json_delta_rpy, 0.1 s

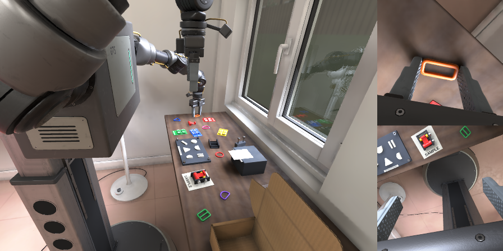R 315 34 429, 0 0 -100, 0 -100 0, 110. L 417 743 14, 0 0 -100, 82 57 0, 50. Base. Camera 271 -495 555, 6 89 -45, 100 -6 2

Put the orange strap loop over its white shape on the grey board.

{"left": {"position": {"x": 0.1, "y": 0.4, "z": 0.0}, "grip": 0.09}}
